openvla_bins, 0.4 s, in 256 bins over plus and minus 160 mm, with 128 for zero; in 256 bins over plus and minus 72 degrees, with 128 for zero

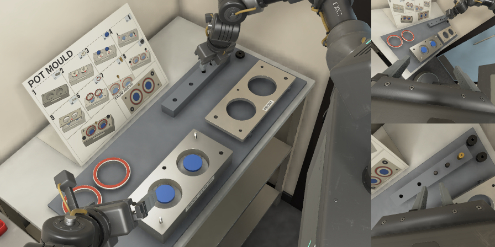R 71 -186 1513, -17 36 92, 85 -42 33, 30. L -117 144 873, 24 -14 96, 94 -21 -26, 110. Base. Camera 2001, -1 -63 -78

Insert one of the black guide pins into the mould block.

127 120 141 128 131 132 62 128 128 128 128 128 128 255 128 128 128
